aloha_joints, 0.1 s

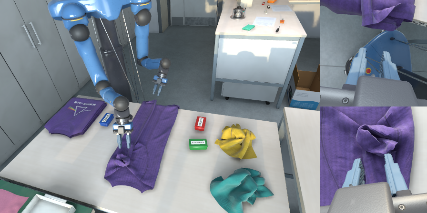R joints -2 31 79 -16 -87 34, 697 -257 886, 38 -26 -89, -56 -83 0, 36. L joints 7 -20 132 31 -106 -43, 328 135 840, 13 -49 -86, -74 -63 25, 25. Torso joints 636. Base. Camera 1446 -398 1713, -70 34 -63, 50 86 -8
[0.125, -0.342, 2.303, 0.544, -1.842, -0.747, 0.26, -0.030, 0.547, 1.374, -0.273, -1.520, 0.585, 0.38, 0.636, 0.000, 0.000, 0.000]

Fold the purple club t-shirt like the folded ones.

[0.064, -0.381, 2.382, 0.499, -1.797, -0.715, 0.26, -0.026, 0.526, 1.472, -0.249, -1.646, 0.570, 0.38, 0.636, 0.000, 0.000, 0.000]
